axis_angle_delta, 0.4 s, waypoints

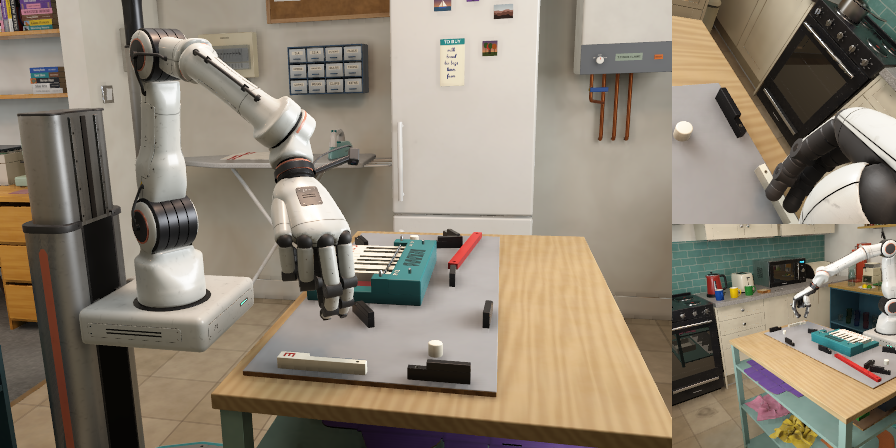R 518 -335 95, 1 2 -100, 52 -85 -1, 24, tips 21 44 177, 34 89 178, 9 90 178, -14 57 94, -31 56 85. Base. Camera 766 -1240 434, -24 94 -22, 97 24 -3

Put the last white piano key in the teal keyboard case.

position: 0.2 -5.7 -1.6; rotation: -0.03 0.03 -1.00 28.6; gripper: 2.4; thumb: 0.0 0.0 0.0; middle: 0.0 0.0 0.0; ring: 0.0 0.0 -0.1; little: 0.0 0.0 0.0
base: 0.1 0.0 0.0
